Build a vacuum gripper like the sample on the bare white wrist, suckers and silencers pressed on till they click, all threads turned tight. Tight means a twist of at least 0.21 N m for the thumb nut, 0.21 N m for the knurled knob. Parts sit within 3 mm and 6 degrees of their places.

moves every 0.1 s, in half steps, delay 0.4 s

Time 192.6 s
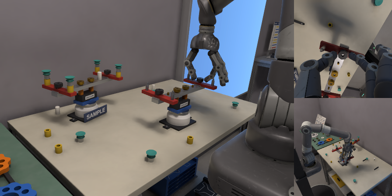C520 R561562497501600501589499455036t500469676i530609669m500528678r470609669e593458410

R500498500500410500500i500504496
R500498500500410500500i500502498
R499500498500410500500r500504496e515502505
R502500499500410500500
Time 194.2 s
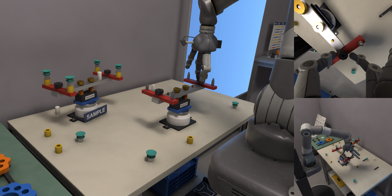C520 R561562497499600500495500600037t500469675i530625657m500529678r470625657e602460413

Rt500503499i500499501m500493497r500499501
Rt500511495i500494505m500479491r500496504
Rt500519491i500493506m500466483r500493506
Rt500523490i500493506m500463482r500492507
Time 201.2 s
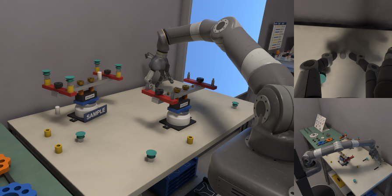C520 R516598574485597520570495572033t500471676i530623659m500527678r470624658e576517476

Rt500504500m500496500
Rt500504500m500495500
Rt500504500m500495500
Rt500504500
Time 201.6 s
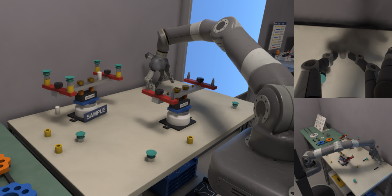C520 R516598574485597520570495572026t500474675i530623659m500523678r470625657e576517476

Rt500504500m500495500
Rt500502499i500502498m500495498
Rt500511496i500499501m500481492r500497503
Rt500519491i500495504m500470484r500493506
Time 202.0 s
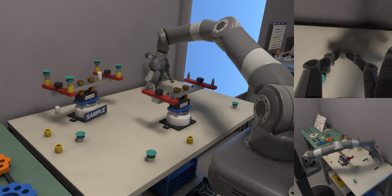C520 R516598574485597520570495572016t500478675i530623659m500518678r470625657e576517476

R500498500t500522490i500492507m500467482r500492506
R502482496500496500500t500522490i500491507m500467482r500492506
R508464490500492500500i500492506m500467483r500492506
R514446477500482500500i500492506r500492505
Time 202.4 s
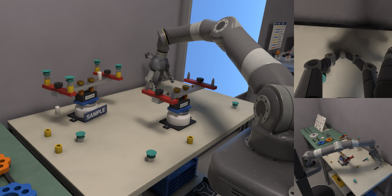C520 R516598574485597520570495571012t500480675i530622660m500515677r470624658e576517476

R518440465500472500500i500493504r500492505
R525436453500468500500r500492505e554446477
R528440444500466500500i500498501r500492505
R530446436498466501500i500495503r500492505
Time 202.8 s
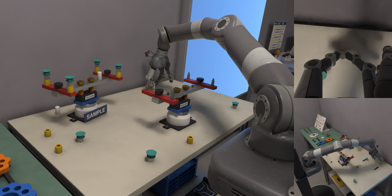C520 R518591572484597520564495576011t500481675i530611668m500515677r470612667e579512474

R529450431497464499500i500493504r500492504
R530454428497464499500i500495503
R532456427497464499500
R532458427497464499500i500498501r500496501e551460460
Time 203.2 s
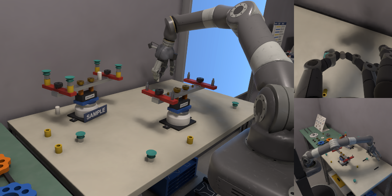C520 R523578560479596516543494590011t500481675i530606671m500515677r470603673e591499467

R531460426497466499500e548466460
R532460427497466499500
R531460426496464500500
R531460426496464500500
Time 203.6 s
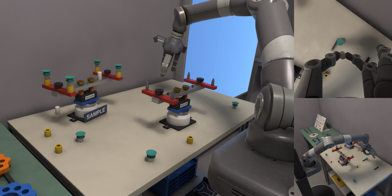C520 R529569546477597511520494598011t500481675i530601674m500515677r470597675e603487457

R530460428497464499500
R531460426497464499500e532472453
R531460426497464499500e531476452
R533464426497466499500e527476449
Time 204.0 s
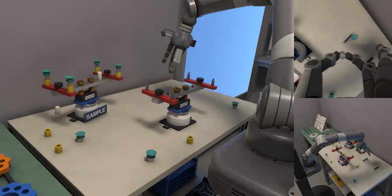C520 R536560530475597504494494600011t500481675i530599675m500515677r470594676e611479446

R531470423497466499500e526478448
R532478420497464499500
R533488422497464499500
R529504431497468499500
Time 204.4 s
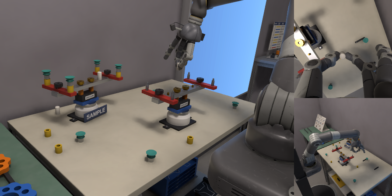C520 R543551512475597497465494593011t500481675i530599675m500515677r470594676e618473434

R524522444497472499500
R516538461496474500500
R509548477497478499500
R503544491499484498500
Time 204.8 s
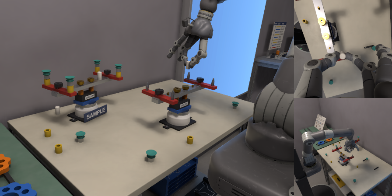C520 R549548497477597491444494583011t500481675i530599675m500515677r470594676e623468422

R500534496e511514521
R502518499e509510513
R503504501500500500500e502504503
hold
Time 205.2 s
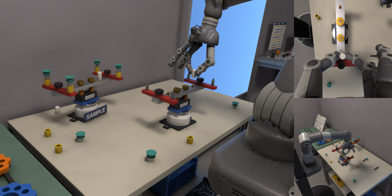C520 R552558489479597486429495571011t500481675i530599675m500515677r470594676e627471423

hold
R500502500
R500506500
R500508500
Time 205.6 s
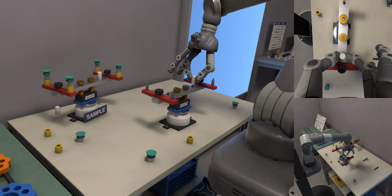C520 R553560489479597485429495570011t500481675i530599675m500515677r470594676e628472424

R500510500
R500512500
R500510500
R500510500
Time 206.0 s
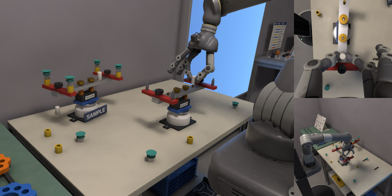C520 R553561489479597486429495570011t500481675i530599675m500515677r470594676e628472424

hold
R500502500498500501500
hold
hold
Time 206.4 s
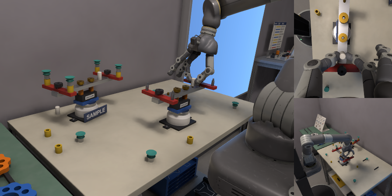C520 R553563489479597486429495570011t500481675i530599675m500515677r470594676e628473425

hold
R500504500
R500508500
R500512500
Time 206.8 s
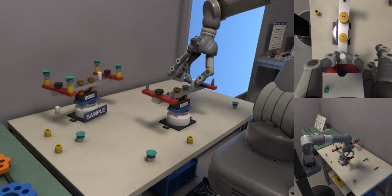C520 R553564489479597485429495570011t500481675i530599675m500515677r470594676e629473426

R500514500
R500514500
hold
R500506500
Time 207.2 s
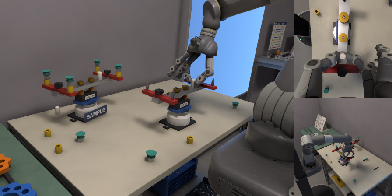C520 R553564489479597485429495570011t500481674i530599675m500515677r470594676e629473426

R500498500
hold
hold
hold
hold
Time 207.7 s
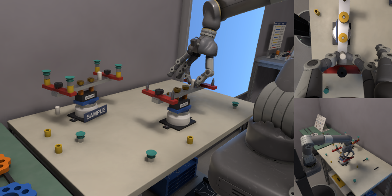C520 R552564489479597485429495570011t500481674i530599675m500515677r470594676e629473426

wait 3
Rt500511496m500483493
Rt500501500m500499500
Rt500498500m500501500
R500502500t500497500m500502500
R500502500498500501500t500496500m500503500
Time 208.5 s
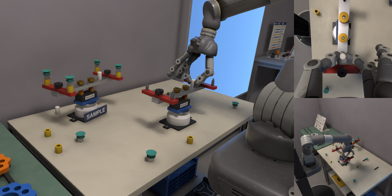C520 R553564489479597485429495570013t500480675i530599675m500516678r470594676e629473426

Rt500492500i500507496m500510500r500509496
Rt500490500i500515491m500512500r500519490
R500498500t500493500i500516490m500509500r500518490
R502482503500498500500i500514490r500516490
R507464507502494499500i500510492r500513491
R513448516502486499500i500509492r500510492
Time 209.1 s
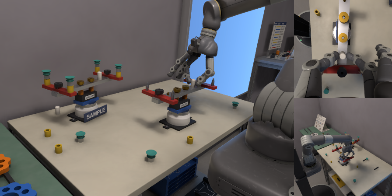C520 R553564489478596484429496570025t500474675i530602673m500522678r470598674e629473426

R513442527498478501500t500500501i500507494r500507494
R512450545497474502500r500504496
R509464558498472501500
R504484573497470499500
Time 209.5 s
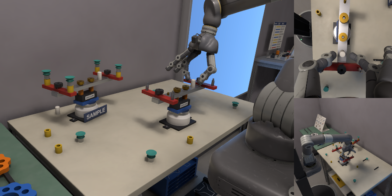C520 R554557490479597484425495566036t500469675i530620661m500529678r470620661e628472425

R500502585497468499500
R497520592497466499500r500501500
R498530589498466501500e456560590
R495542581498466501500e452564584
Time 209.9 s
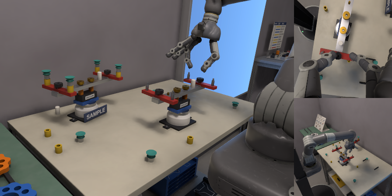C520 R556549500481596479414495551037t500469676i530624657m500529678r470624657e625477437

R495556577497466499500e446564575
R494570561499466498500e450560563
R495580544499466498500e462554548
R500586522500466500500e479546535
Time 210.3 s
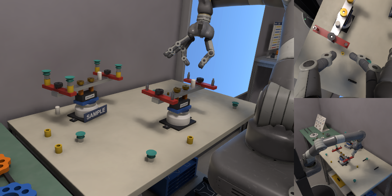C520 R556555522487595472403495525036t500469676i530624657m500529678r470625656e615490456

R500588504500466500500e494536523
R501578490500472500500e504526514
R499564484500480500500e513518509
R499548484e515512505
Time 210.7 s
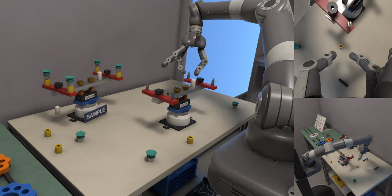C520 R556571532495594467400495499036t500469676i530624657m500529678r470625657e606503468

R500532488502498499500e513508501
R501514494
hold
R500500500
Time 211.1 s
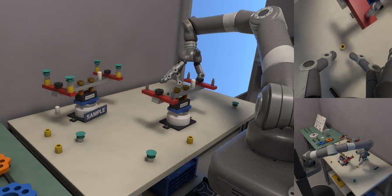C520 R556585529501594466402495484036t500469676i530624657m500529678r470625657e608508470

hold
R499502498
R498514494
R500528488
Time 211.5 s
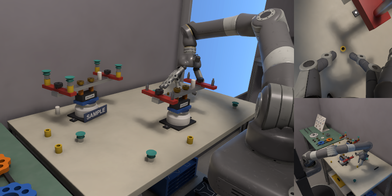C520 R556588528501594466401495483036t500469676i530624657m500529678r470625657e609508470

R500540486
R501544483
R500536486
R501524490
R500512496
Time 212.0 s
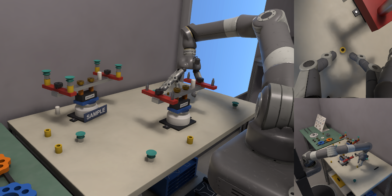C520 R556594526501594466402495483036t500469676i530624657m500529678r470625657e611510470

hold
hold
Rt500504500m500496500
Rt500512500m500489500
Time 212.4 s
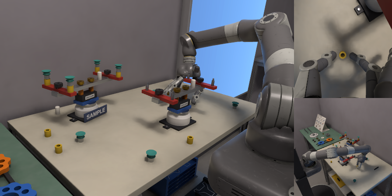C520 R556599524501594467401495483036t500469676i530624657m500529678r470625657e613511471

Rm500489500
Rt500512500m500488500
Rt500502499m500497499
Rt500505498i500496504m500492497r500497502
Rt500509496i500493506m500486494r500493506
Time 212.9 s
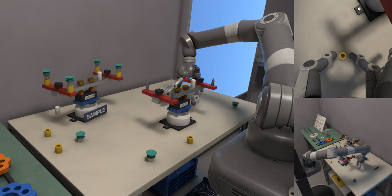C520 R556599524502594467401496483021t500476676i530624657m500521678r470625657e613511471

Rt500511496i500493506m500484494r500493506
R501500502t500511496i500492506m500484494r500492506
R500484507t500511496i500492506r500492506e498500501
R499464513t500509497i500492506m500487495r500492506e493494500
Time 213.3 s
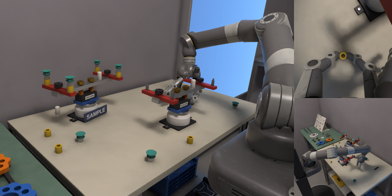C520 R556600524501594467401496483016t500479676i530623658m500518678r470623658e613511471

R498442516t500506498i500492505m500492497r500492505
R498426518500502500500t500504499i500492505m500494498r500492505
R496410517500504500500i500494504r500493504
R495400508t500506498i500493504m500491497r500492504e472464487
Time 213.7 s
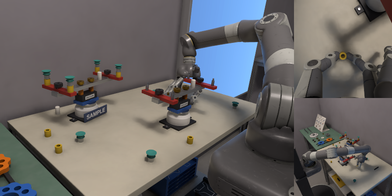C520 R556597525501594466401495483014t500480675i530614666m500517677r470614666e612511471

R492396491499502498500t500507497m500490496r500493504e479458478
R490400473499504498500t500508497i500497502m500488496r500493503e487452473
R488408455t500509497i500497501m500486495r500494503
R489418443498504501500t500510496m500484494
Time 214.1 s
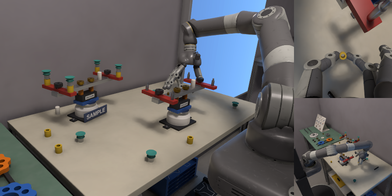C520 R555577529500594467401495485015t500479676i530604672m500518677r470604672e607503468

R488432441t500511496i500499500
R489448445499502498500i500497501
R490474454499502498500i500496502r500499500
R493496464e516490485
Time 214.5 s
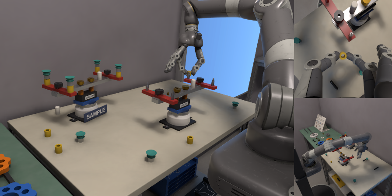C520 R553559521500594467401495487014t500480675i530600674m500517677r470597675e607491460

R499516479t500507498i500497501m500489496
R500524493t500504499m500494498
R499516498498502501500i500501499r500501500
R500506500r500502499
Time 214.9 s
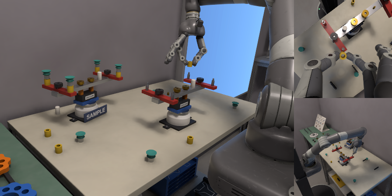C520 R550549510499594467401496489014t500480675i530596676m500517677r470595676e609485453

Ri500503499r500502499
hold
hold
R500504500
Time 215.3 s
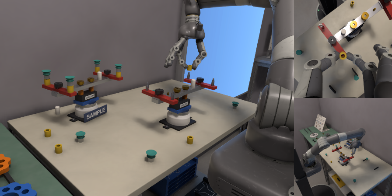C520 R550553509499594466401495490015t500479676i530595676m500518678r470595676e611486453

R500510500
R500512500
R500510500
R500510500
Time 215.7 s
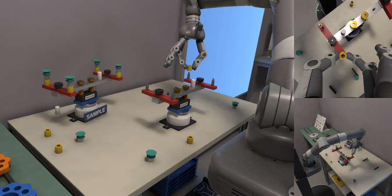C520 R550553509499594466401495490015t500479676i530597675m500518678r470596675e611486453

R500512500
R500512500
R500510500
R500510500
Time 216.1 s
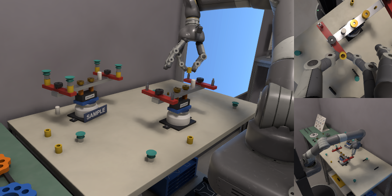C520 R550556509499594466401495490015t500479676i530597675m500518678r470596675e611487454

R500512500
R500512500
R500510500
R499510498
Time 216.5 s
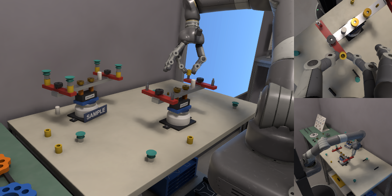C520 R550559509499594466401495490015t500479676i530597675m500518678r470596675e612487454

R499512498
R500512500
R500508500
hold
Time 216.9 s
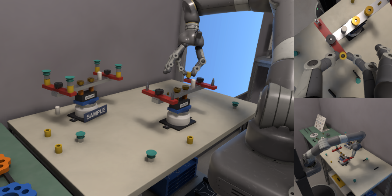C520 R550561509499594466401495490015t500479676i530597675m500518678r470596675e612488455

hold
R500500500499500498500t500504499m500495499r500501500
Rt500501499m500498499
Rt500499500m500501500r500499500
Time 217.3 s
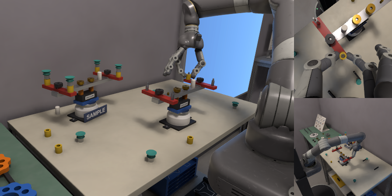C520 R550563509499594466401495490015t500479676i530597675m500518678r470596675e613489455

Rt500498500m500502500r500499500
Rt500497500m500503500
R500498500t500496500m500504500
R499482506t500492500i500512493m500508500r500512494
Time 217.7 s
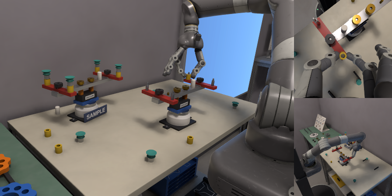C520 R550563509499594466401496490019t500477676i530597675m500520678r470596675e612489456

R498464511i500518489m500508500r500516491e490494499
R490454507503498501500t500494500i500519488r500521487e488490496
R478454495504498500500i500516488r500517488
R460460476504500500500i500511492r500513491
R445468459504500500500i500507494r500508494
R435480444506498501500i500504497e491480482
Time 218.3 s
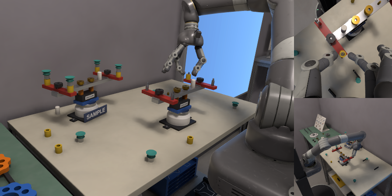C520 R549556510499594467401495490034t500470676i530612666m500528678r470611667e610487455

R426490433506498501500e494482483
R425496427506500501500i500504496e489482483
R422498427506500501500i500503497e485482484
R423498426507498503500e481484486
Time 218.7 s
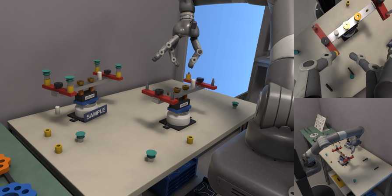C520 R538549502500596470401496489037t500469676i530622659m500529678r470624657e607482451

R423498426507498503500i500503497e479486490
R423500426
R422500427504500502500
R423500428507498503500
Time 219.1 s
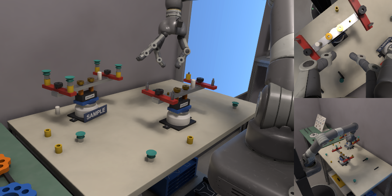C520 R523549488500597474401497488037t500469676i530622659m500529678r470625657e603478448

R423498426507498503500e464492492
R423498426507500503500e460496497
R423500428505500504500
R425500427505498504500
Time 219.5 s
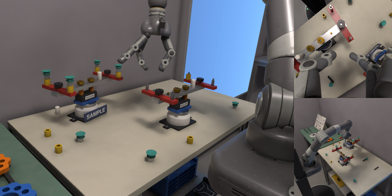C520 R506549472499598479401497487037t500469676i530622659m500529678r470625657e595475446

R423500426507498503500
R422500427507498503500e440502491
R423500428507498503500e439506494
R425504427e435506492
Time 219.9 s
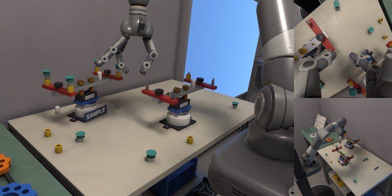C520 R489549456498599483401496486037t500469676i530622659m500529678r470625657e584474444

R423508426505500504500e431508490
R423514428507498503500e429512486
R424520430507498503500e426516486
R425530432507500503500e426522486
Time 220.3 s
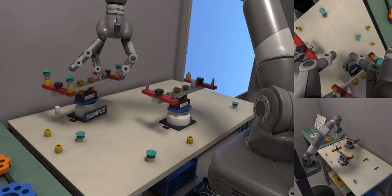C520 R472549440498599488401496485037t500469676i530622659m500529678r470625657e570475442

R430542436507500503500e429526486
R438558445507498503500e434530490
R449572454505498504500
R464584471505498504500
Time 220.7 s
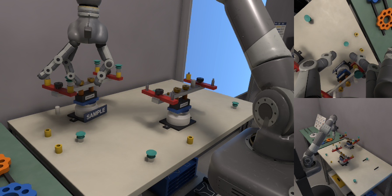C520 R453554422497600493401496484037t500469676i530622659m500529678r470625657e552479439

R480590487505498504500
R491584497e478532517
R497574499e484530520
R499556503e491522515
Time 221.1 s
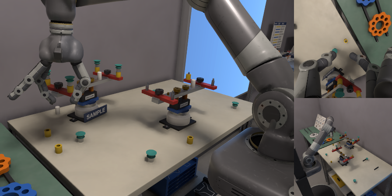C520 R441569411497600498402496483037t500469676i530622659m500529678r470625657e539486437

R501538502
R500518500
hold
R500500500
